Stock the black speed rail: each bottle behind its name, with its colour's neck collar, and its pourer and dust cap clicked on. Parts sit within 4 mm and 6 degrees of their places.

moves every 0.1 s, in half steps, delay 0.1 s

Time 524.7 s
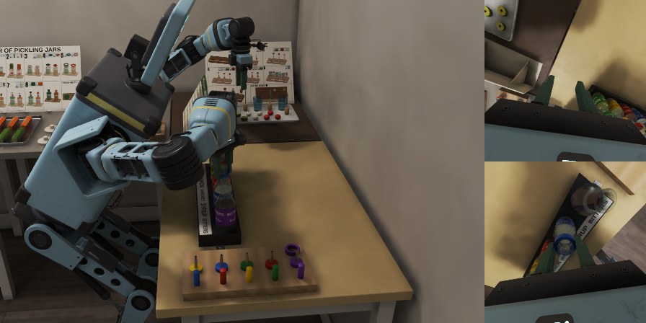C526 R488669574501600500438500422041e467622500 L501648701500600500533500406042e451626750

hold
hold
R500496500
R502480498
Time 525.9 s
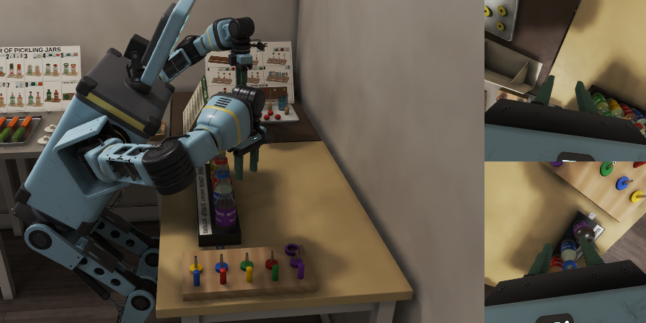C526 R509662554500600500438500422053e462624495 L501648701500600500533500406042e451626750

R570552432
R568558435
R566562437
R565566439e509524502
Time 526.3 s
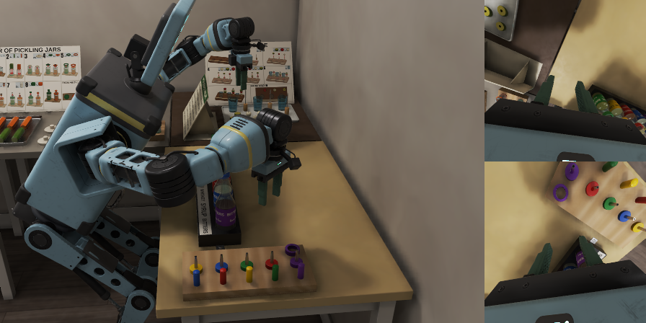C526 R524674539499600500438499421053e463631494 L501648701500600500533500406042e451626750

R563566442e514524507
R553556450e514520509
R541544463
R522526479
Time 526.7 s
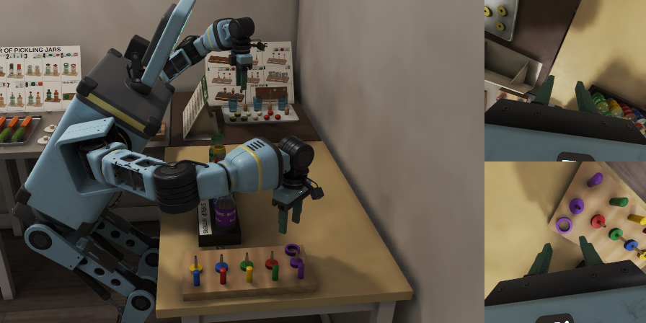C526 R536686528499600500438499421053e466635496 L501648701500600500533500406042e451626749

R507508494
hold
R500500502
hold
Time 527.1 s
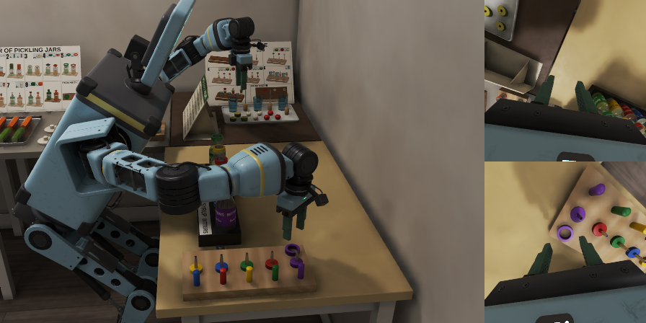C526 R537687527500600499438499421053e467636496 L501648701500600500533500406042e451626749

hold
R500528500
R500558500
R500566498
R500556498
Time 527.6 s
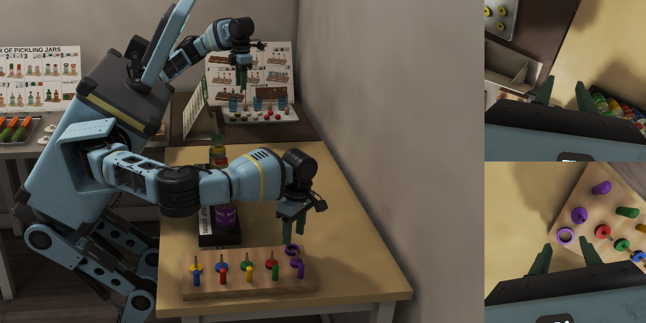C526 R537695527500600499438499421053e467640496 L501648701500600500533500406042e451626749

R498534500
R500516500
hold
hold
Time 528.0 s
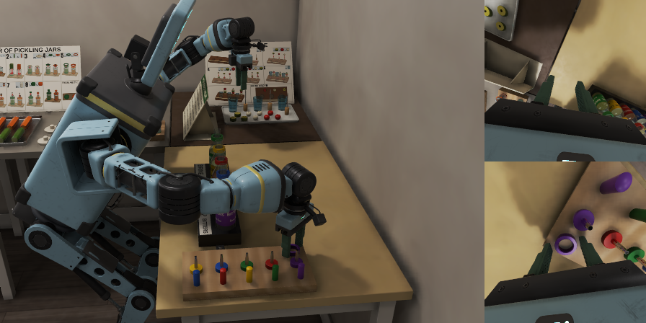C526 R537702527500600499438499421053e467642495 L501648701500600500533500406042e451626749

R500500500500500500460
R500500500500500500460
R500500500500500500460
R500500500500500500462
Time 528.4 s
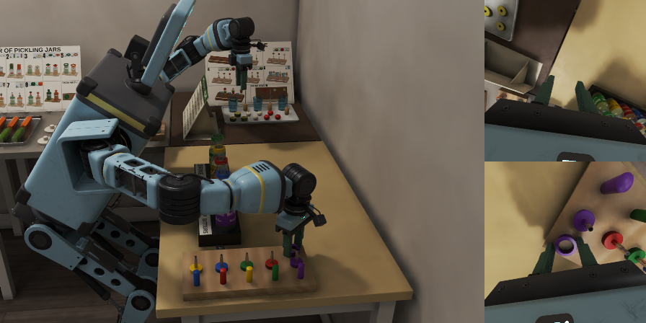C526 R537702527500600499438499421038e467642495 L501648701500600500533500406042e451626749

R498494500
R491472504
R482446510
R465426520
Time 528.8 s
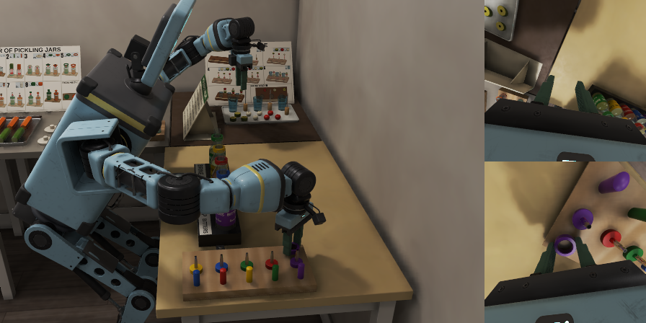C526 R535698528500600499438499421038e466640494 L501648701500600500533500406042e451626749

R451414529e476462485
R443412532e474458485
R440414535502500502500
R434420536
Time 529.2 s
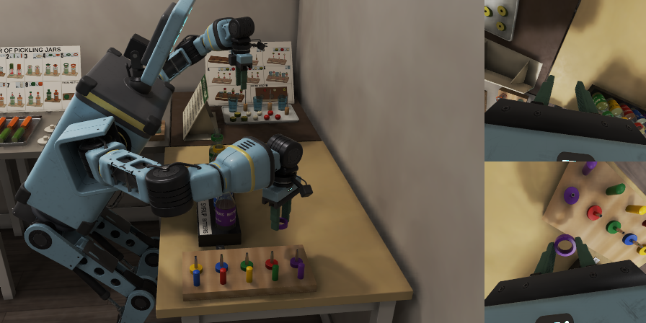C526 R524679534501600499438500421038e460632491 L501648701500600500533500406042e451626750

R433422539
R429428540
R425432542500502502500
R422446545e483468497
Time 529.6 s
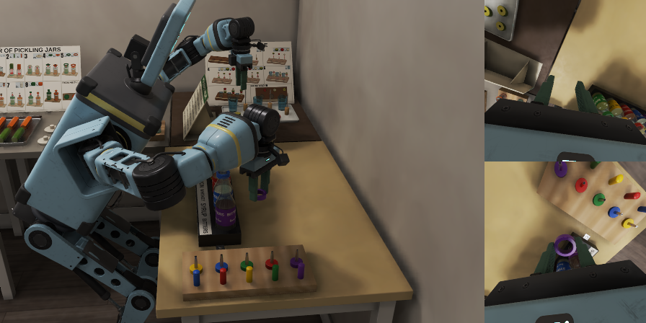C526 R509663542501600500438500422038e456626489 L501648701500600500533500406042e451626750

R424462545
R431486541
R443506532
R469510517
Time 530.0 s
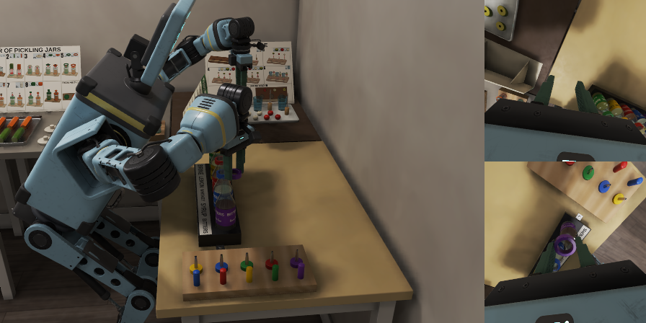C526 R493657551500600500438500422038e454623489 L501648701500600500533500406042e451626750

R491504506
hold
hold
R496508501
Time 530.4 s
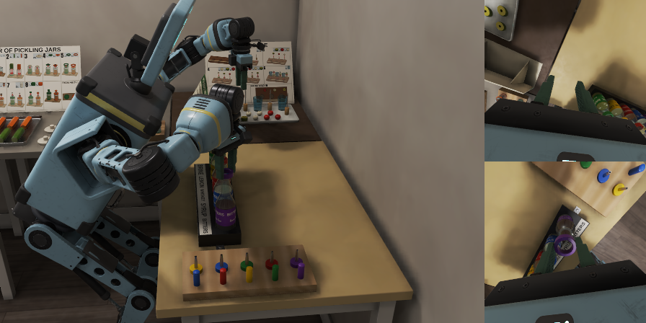C526 R491658553500600500438500422038e454623488 L501648701500600500533500406042e451626750

R495516503
R498520502
R500522500
R500528500
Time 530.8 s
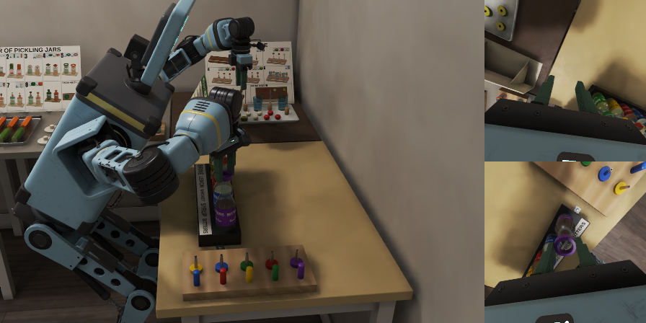C526 R491661553500600500438500422038e454625488 L501648701500600500533500406042e451626750

R500532500
R500530500
R500526500
R500518500
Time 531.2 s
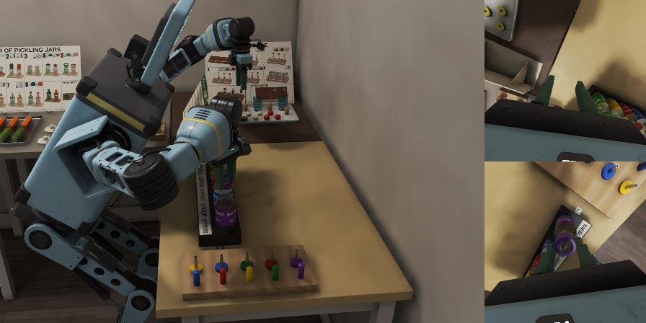C526 R490668553500600500438500422038e454628487 L501648701500600500533500406042e451626750

R500512500
hold
hold
R500500500500500500515
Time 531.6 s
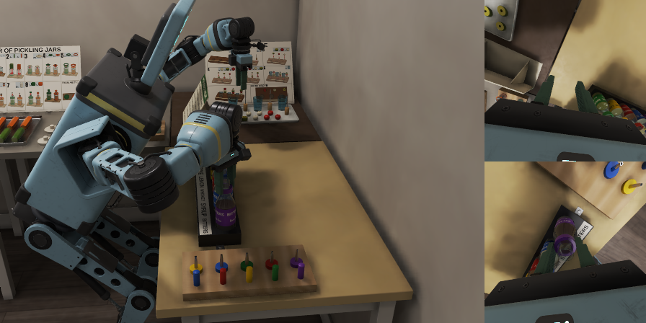C526 R491670553500600500438500422038e454628487 L501648701500600500533500406042e451626750

hold
hold
hold
R500496500
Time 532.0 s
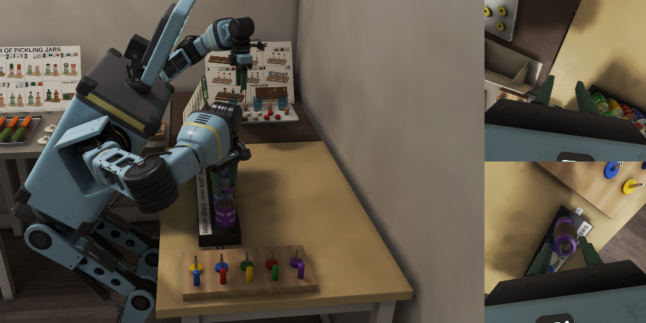C526 R490670553500600500438500422053e454628487 L501648701500600500533500406042e451626750

R502472498e494482499
R503446493
R507442476
R516454458500500500493
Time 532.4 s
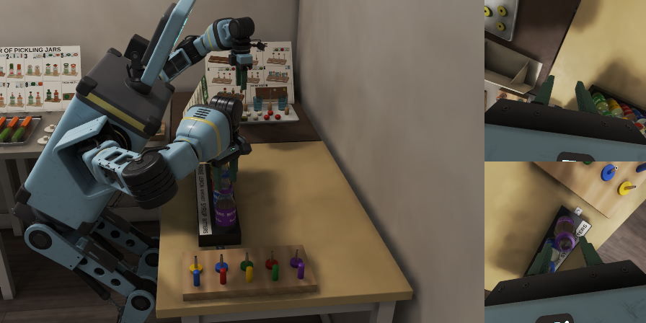C526 R491662552500600500438500422053e452625487 L501648701500600500533500406042e451626750

R521478443
R525504433
R528532427
R529552422
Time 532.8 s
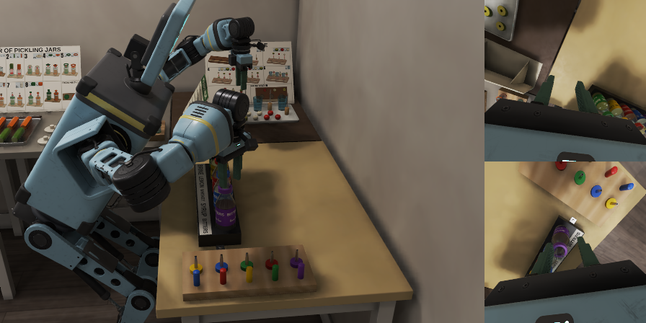C526 R496659539500600501438500422046e447629482 L501648701500600500533500406042e451626750

R527564423e464532475
R527572425e465526479
R526574429e474532483
R523574434e477528487
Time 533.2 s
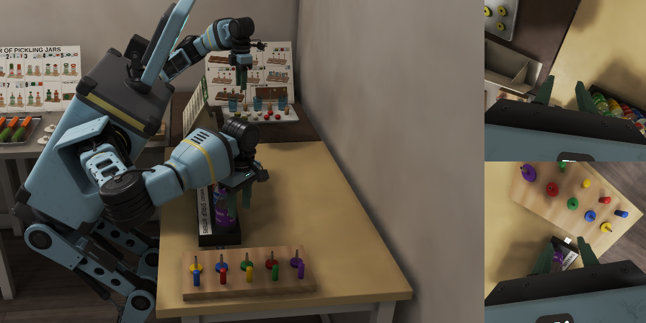C526 R502674522499600501438500422046e440636478 L501648701500600500533500406042e451626750

R519564445e481520490
R516550458500500498500
R508528478
R501510494
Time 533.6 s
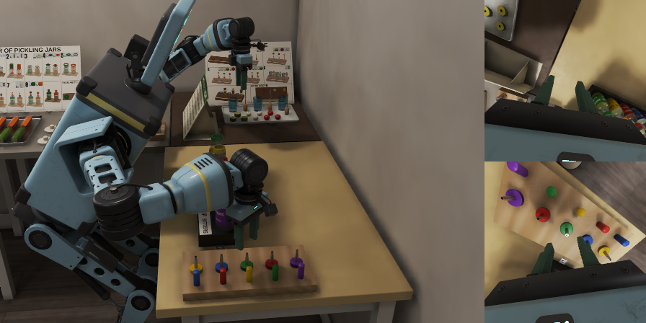C526 R506687511500600501438500422046e437639476 L501648701500600500533500406042e451626750

hold
hold
R500528500
R500556500
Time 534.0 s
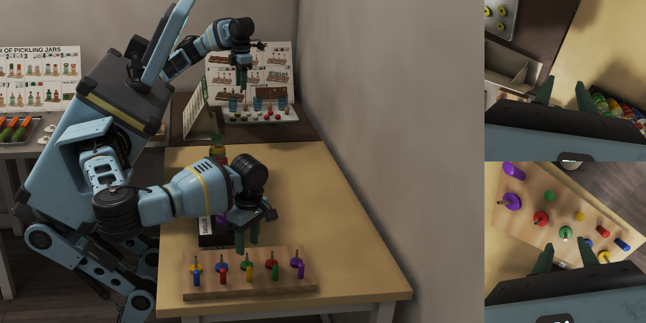C526 R506688511500600500438501422046e437640476 L501648701500600500533500406042e451626750

R500564500
R500554500
R500536500
R500516500
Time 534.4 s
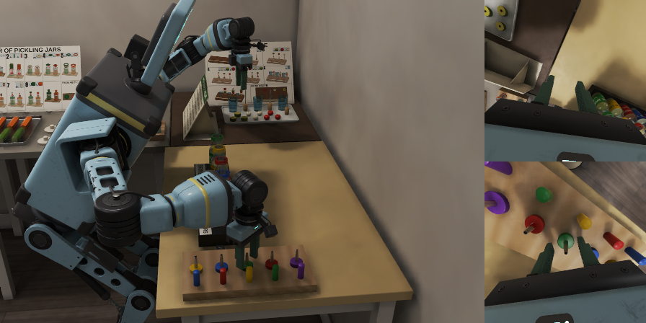C526 R506700511500600500438500422046e437643476 L501648701500600500533500406042e451626750

hold
hold
R500500500500500500460
R500500500500500500460
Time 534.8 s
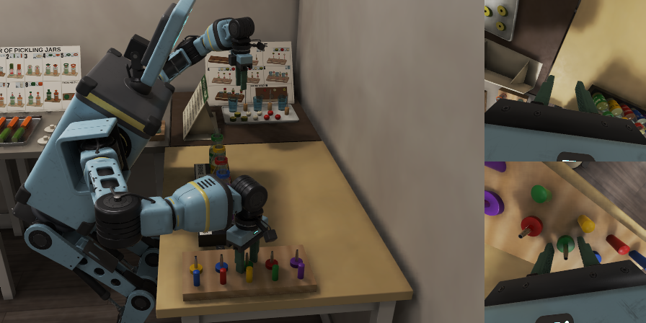C526 R506701511500600500438500422044e437643476 L501648701500600500533500406042e451626750

R500500500500500500463
hold
R500496500
R500474500
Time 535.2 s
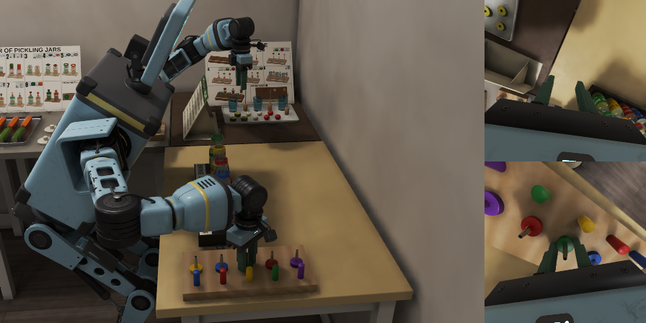C526 R506701511500600500438500422031e437643476 L501648701500600500533500406042e451626750

R499450504
R496432519
R493422536e512474508
R492416551e521466512
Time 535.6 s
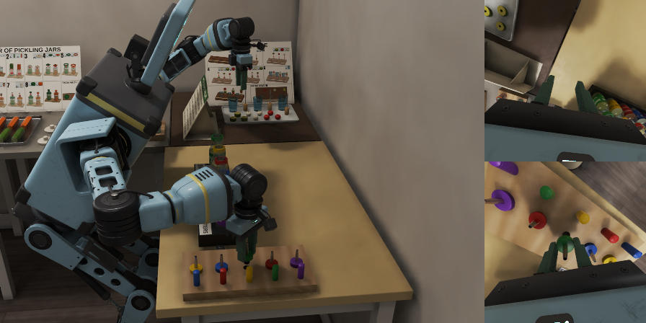C526 R505690513500600500438501422031e438640477 L501648701500600500533500406042e451626750

R490414561
R488418568
R485422575
R484428579
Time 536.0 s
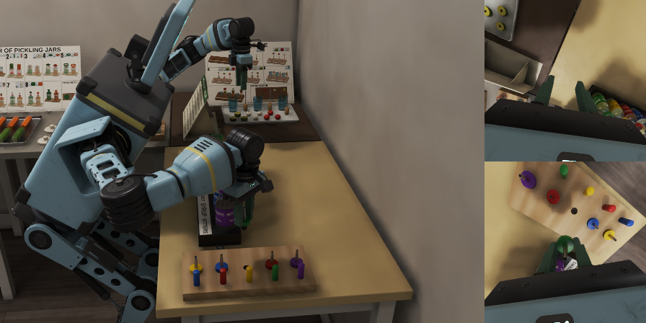C526 R503671527500600500438500422031e445632481 L501648701500600500533500406042e451626750

R485432585e542454534
R484440589
R483446594
R482456598
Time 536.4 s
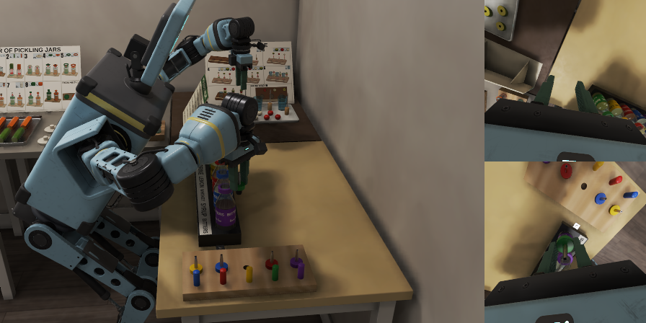C526 R499657546500600500438500422031e455623489 L501648701500600500533500406042e451626750

R480466600e546458556
R479474605e543456560
R480482607e545460568
R480488607e544466573
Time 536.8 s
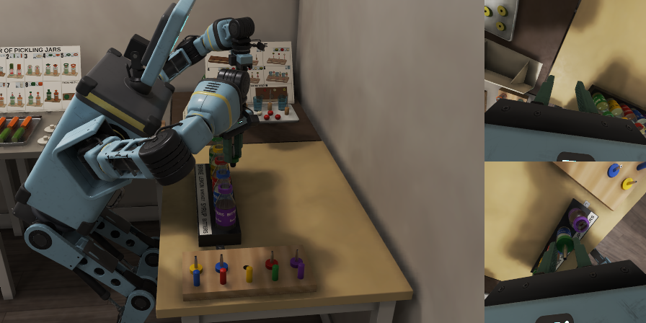C526 R494650569500600500438500422031e465614503 L501648701500600500533500406042e451626750

R480492607500498500500e541468577
R480496607e538470582
R480498607e535474587
R480502607e531478590
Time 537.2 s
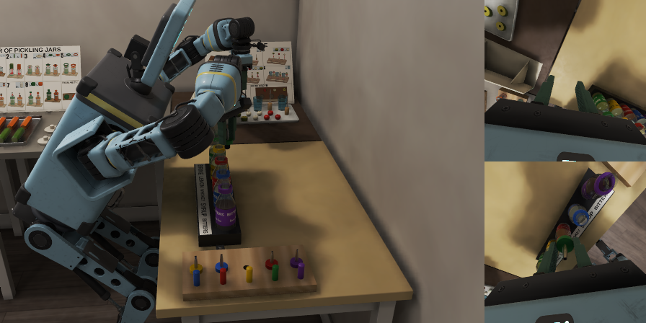C526 R490648592500600499438499421031e474607521 L501648701500600500533500406042e451626749

R480506607e526480593
R480508608e520484596
R480510607e516490597
R480512600e512494594
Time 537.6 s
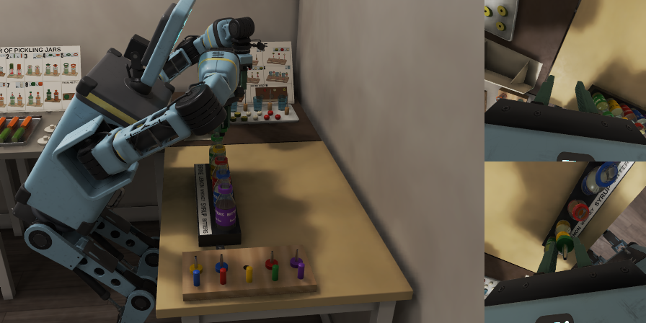C526 R485650616500600499438500421031e478603543 L501648701500600500533500406042e451626749

R482514592e506498589
R485516577e501500573
R488514560
R492508532
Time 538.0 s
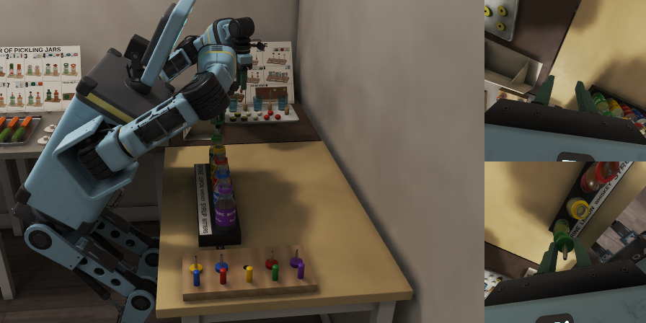C526 R482653635500600499438499421031e479603560 L501648701500600500533500406042e451626749

hold
hold
hold
R502506500
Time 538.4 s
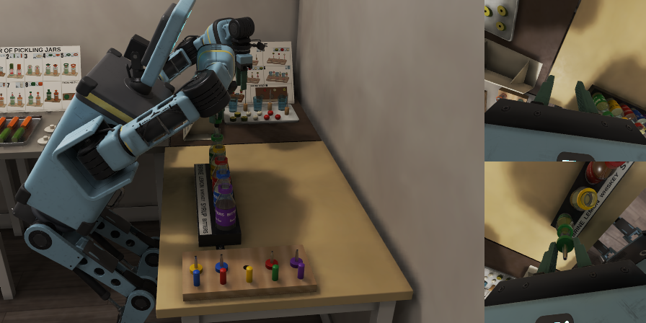C526 R481654637500600500438500421031e479603561 L501648701500600500533500406042e451626749

R502514500
R502518500
R500520500
R500524500
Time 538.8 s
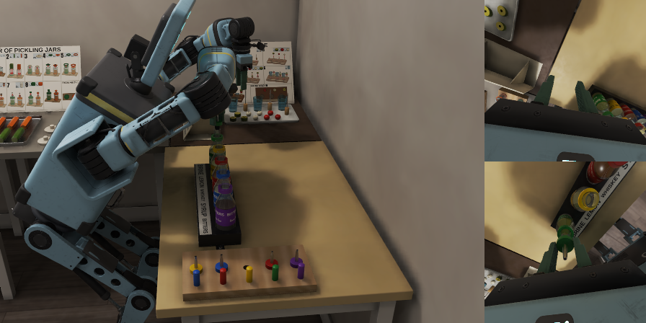C526 R481657637500600500438500421031e480605561 L501648701500600500533500406042e451626750

R500524500
R500522500
R500520498
R500524500
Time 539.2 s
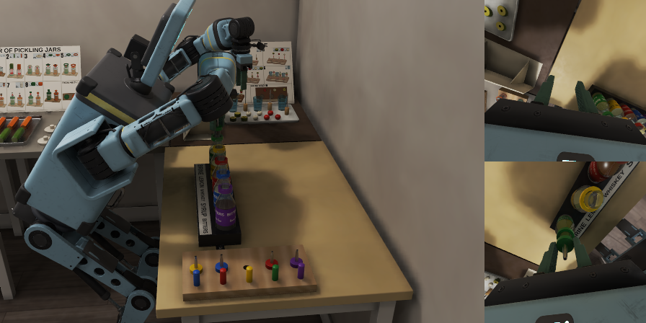C526 R481660637501600500438501421031e481606560 L500647701500600500533500406042e451626750

R502522500
R502514500
R502504500
R502502500
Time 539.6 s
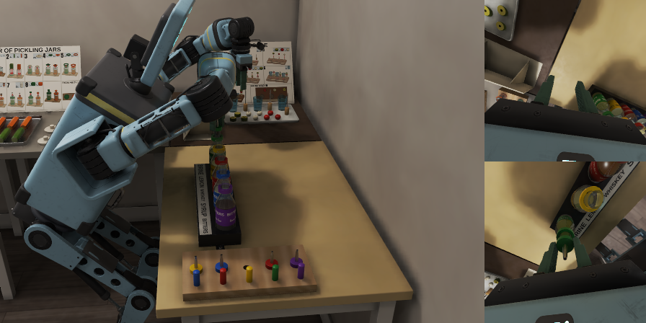C526 R481660637500600500438500421031e481607560 L501648701500600500533500406042e451626750

hold
hold
R500502498498500500515
hold
hold
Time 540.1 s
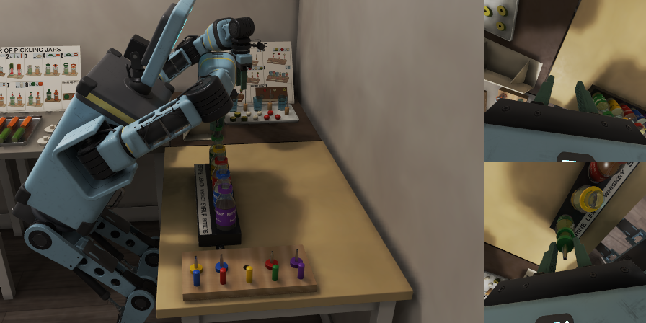C526 R481660637500600500438500421039e481607560 L501648701500600500533500406042e451626750

hold
R500496500
R500472498
R499448494
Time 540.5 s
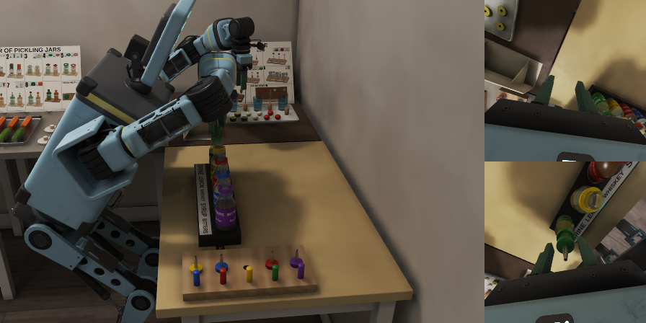C526 R481660637500600499438499421046e480606560 L501648701500600500533500406042e451626750

R500436480e483468479
R498438462
R497450439
R496468423
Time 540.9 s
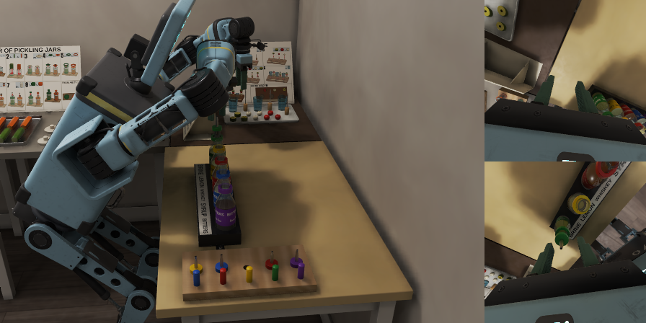C526 R481646631500600500438500421046e477600553 L501647701500600500533500406042e451626750

R495484409
R493498397e485506401
R494510393e480512396
R494518393e478522396
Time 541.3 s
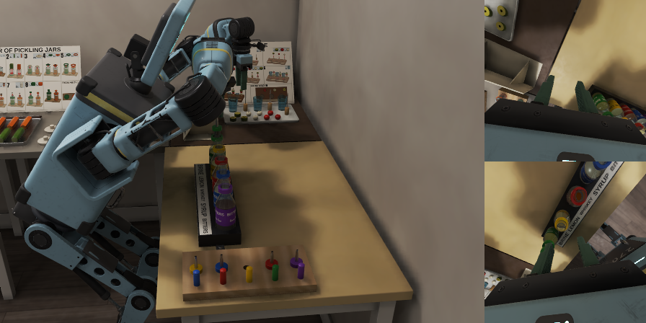C526 R480644610500600500438500421046e474601531 L501648701500600500533500406042e451626750

R494526393e474530397
R492530395
R493534397500502500500
R495536397
